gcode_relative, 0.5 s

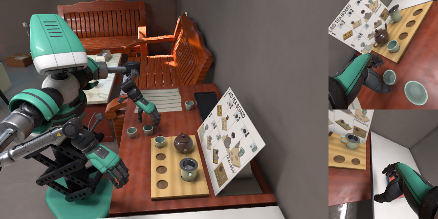R 513 -380 183, 0 5 -100, 97 -22 -1, 74, tips 15 2 125, 21 91 126, 4 91 125, -12 92 121, -27 93 108. L 492 62 81, 0 1 -100, -97 22 0, 74, tips 15 -2 125, 22 -92 126, 4 -91 126, -12 -92 122, -28 -93 108. Base. Camera 833 -862 803, -22 81 -55, 97 23 -4

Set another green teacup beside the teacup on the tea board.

T1 G91 G1 X0.0 Y0.0 Z0.0 A0.0 B0.0 C0.0 S73.4
T2 G91 G1 X-6.9 Y4.0 Z-38.9 A-0.3 B0.4 C0.0 S68.2
T2 M100 (thumb) 0.0 -3.1 0.0
T2 M100 (index) -1.0 4.2 0.0
T2 M100 (middle) 0.0 5.2 0.0
T2 M100 (ring) 0.0 4.2 0.0
T2 M100 (little) -0.2 5.4 1.6
